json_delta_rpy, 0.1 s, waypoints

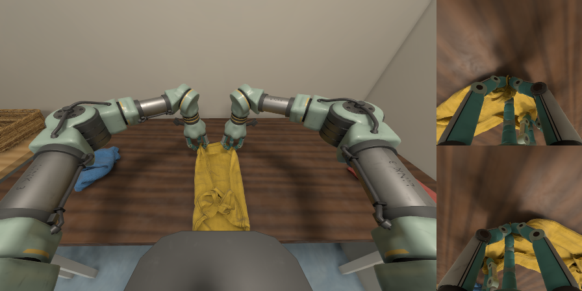R 609 -56 864, 13 11 -98, -99 7 -12, 1, tips 0 -3 146, 6 6 148, -12 7 144. L 612 83 864, 13 -11 -99, 99 5 13, 4, tips 0 8 147, 9 -6 147, -10 -6 146. Base. Head 0 40. Camera 112 0 1293, 76 0 -65, 0 -100 0

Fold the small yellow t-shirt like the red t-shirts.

{"right": {"position": {"x": -25.4, "y": -2.9, "z": 21.7}, "rotation": {"roll": 1.3, "pitch": -4.5, "yaw": -0.4}, "grip": 0.31, "thumb": {"thumb_x": 0.0, "thumb_y": 31.0, "thumb_z": -24.4}, "index": {"index_x": -38.2, "index_y": -24.2, "index_z": -40.6}, "middle": {"middle_x": 33.6, "middle_y": -19.9, "middle_z": -29.8}}, "left": {"position": {"x": -25.5, "y": -3.3, "z": 22.1}, "rotation": {"roll": -1.1, "pitch": -4.6, "yaw": 0.1}, "grip": 0.30, "thumb": {"thumb_x": 0.0, "thumb_y": -32.7, "thumb_z": -24.5}, "index": {"index_x": -36.4, "index_y": 22.3, "index_z": -36.6}, "middle": {"middle_x": 37.0, "middle_y": 22.0, "middle_z": -35.6}}, "base": {"forward": 0.0, "left": -0.8, "turn_left": 0.0}}
